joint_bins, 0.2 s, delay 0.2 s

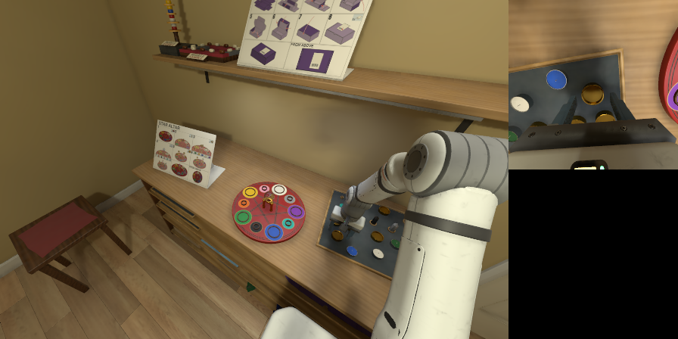R joints -14 36 114 0 29 14, 529 120 47, 1 0 -100, -1 100 0, 62. Torso joints 483. Base. Camera -6 197 743, 63 42 -65, 55 -83 0

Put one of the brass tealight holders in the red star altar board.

128 132 128 128 124 128 144 128 128 128 128
